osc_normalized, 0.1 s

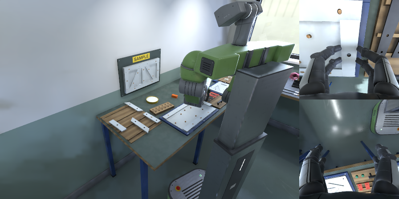R 150 -602 128, 0 0 -100, 0 100 0, 126, tips 18 -74 147, 18 74 147, -18 74 147, -18 -74 147. L 416 -280 53, 0 1 -100, 25 -97 -1, 34, tips 18 24 146, 18 -26 146, -18 -26 146, -18 24 146. Base. Camera -451 717 809, 76 -41 -51, -47 -88 0

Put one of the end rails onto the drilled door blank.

[0.000, 0.000, 0.000, 0.000, 0.000, 0.000, -1.00, 0.000, 0.000, 0.000, 0.000, 0.000, 0.000, 0.000, 0.000, 0.000, 0.000, 0.000, 0.000, -0.002, -0.006, -0.013, 0.000, 0.000, 0.000, 0.69, 0.000, 0.000, 0.000, 0.000, 0.000, 0.000, 0.000, 0.000, 0.000, 0.000, 0.000, 0.000, 0.000, 0.000, 0.000]
